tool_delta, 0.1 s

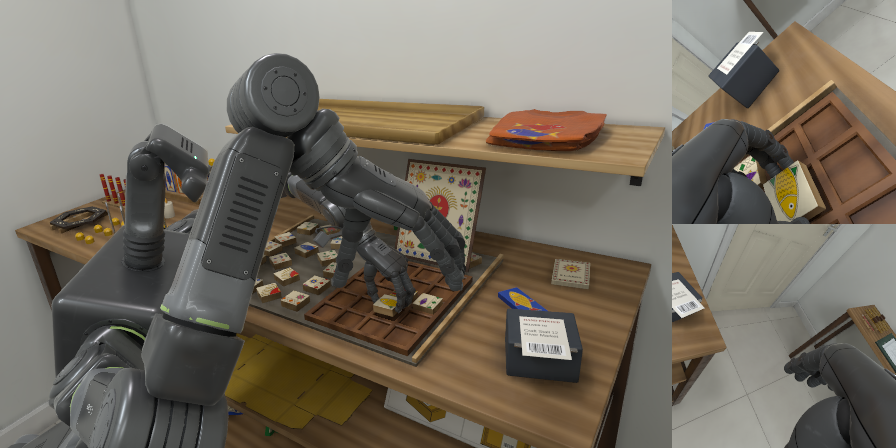R 39 276 486, 0 100 0, 100 0 -1, 96, tips 15 -12 123, 21 106 124, 4 106 125, -13 107 122, -28 104 102. L 60 602 939, 4 100 -3, -80 5 60, 44, tips 15 -16 124, 23 -75 125, 6 -75 125, -10 -42 56, -22 -42 51. Base. Camera 1450, -3 40 92, 100 9 0

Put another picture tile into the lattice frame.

R500500500500500500500 L500500505501501500485t500494499i500502500m500504500r500499500l501501501 B500500500
